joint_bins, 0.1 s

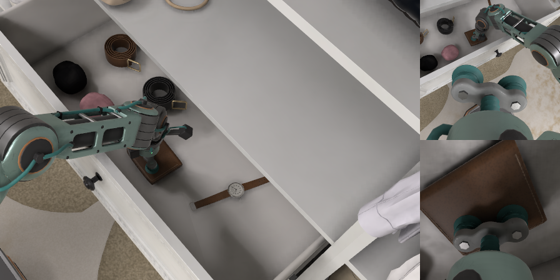R joints 99 -14 -17 55 -26 -42 -133, 674 -162 18, 0 0 -100, -32 -95 0, 0. L joints 146 40 92 114 64 -29 146, 431 83 557, 45 -53 -72, -69 -72 10, 40. Torso joints 616. Camera 346 -596 1134, 38 30 -88, 75 -66 10

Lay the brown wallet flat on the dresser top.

132 127 128 133 127 129 128 0 128 128 128 128 128 128 128 255 128
